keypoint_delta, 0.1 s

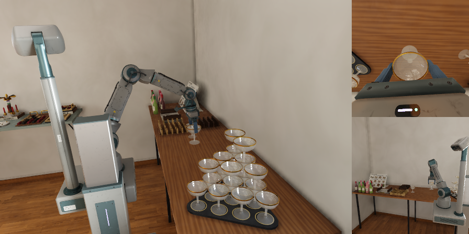R 77 523 1340, 8 100 3, -23 -1 97, 89. Base. Camera 729, -2 31 95, 100 6 0

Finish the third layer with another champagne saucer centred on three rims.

R491480450494499505505500491 B500500500
